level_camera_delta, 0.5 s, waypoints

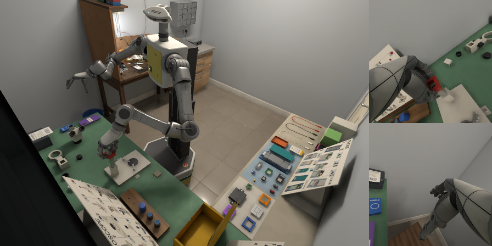R -721 751 1264, -31 94 -16, -94 -32 -10, 104, tips 9 -10 133, 25 112 135, 6 113 135, -11 113 131. L -324 763 685, 0 100 0, 67 0 74, 34, tips 15 -27 134, 26 -77 135, 7 -77 135, -12 -47 60. Base. Camera 956, 4 62 78, 100 -7 0

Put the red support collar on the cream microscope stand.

R500500500500500500500t500500500i500500500m500500500r500500500 L502514500500500500485t501474492i499514496m499513496r500501500 B500500500
